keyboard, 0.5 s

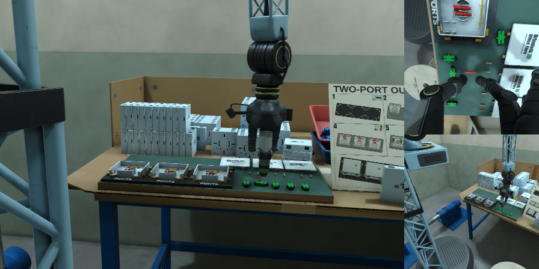R 164 278 913, 0 100 0, 13 0 99, 17, tips 0 -21 176, 30 125 157, 0 19 178, -30 124 157. Base. Camera 339, 0 21 98, 100 -1 0

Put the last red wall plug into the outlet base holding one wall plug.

> f11 x1
